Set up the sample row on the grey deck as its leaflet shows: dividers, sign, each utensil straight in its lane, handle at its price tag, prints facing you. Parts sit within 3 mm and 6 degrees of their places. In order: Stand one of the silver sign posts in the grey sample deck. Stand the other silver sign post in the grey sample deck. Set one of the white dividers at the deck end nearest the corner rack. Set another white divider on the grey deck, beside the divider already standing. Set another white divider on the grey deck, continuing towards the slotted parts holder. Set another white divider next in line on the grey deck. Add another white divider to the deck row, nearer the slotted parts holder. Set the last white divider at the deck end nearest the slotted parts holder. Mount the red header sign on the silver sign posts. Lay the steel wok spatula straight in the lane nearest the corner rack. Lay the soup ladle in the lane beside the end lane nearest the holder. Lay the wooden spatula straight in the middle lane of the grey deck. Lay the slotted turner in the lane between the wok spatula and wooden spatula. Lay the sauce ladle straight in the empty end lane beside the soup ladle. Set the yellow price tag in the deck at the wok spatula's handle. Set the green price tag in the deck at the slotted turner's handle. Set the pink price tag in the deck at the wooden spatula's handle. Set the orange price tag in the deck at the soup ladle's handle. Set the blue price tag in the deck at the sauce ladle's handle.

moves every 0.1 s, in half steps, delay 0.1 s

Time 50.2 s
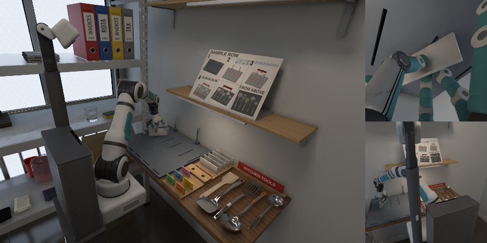C524 R455669589506599514468488594002t500492645i597468642m506507647r494508647l410471645e437569486

R449500591497456501500
R457500581498462499500
R468502562498474499500
R477508542500488500500
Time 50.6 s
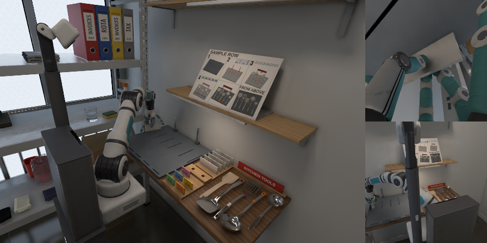C524 R443670611502599511437493577002t500492646i597468642m506508648r494508647l410471645e433591505

R487506523
R493500508
hold
hold
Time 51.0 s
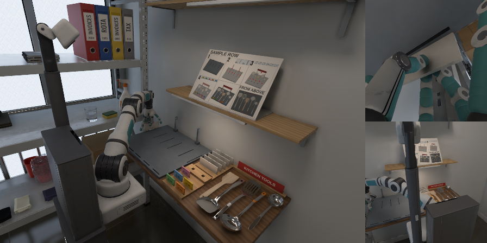C524 R440671616501599511435493575002t500492646i597468642m506508648r494508647l410471645e433596508

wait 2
R502496497
hold
R502496497
hold
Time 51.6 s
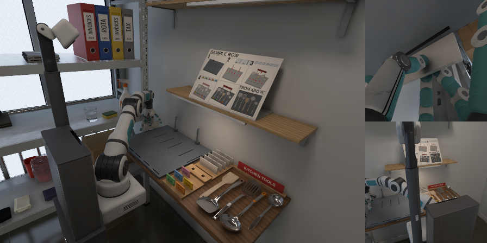C524 R440671616501599511435492576002t500492646i598468642m506508648r494508647l410471645e433596508

hold
R502502492511498497500t501515490m490490492r510487489
R505506487518498496500
R505508487514498496500
R503514495
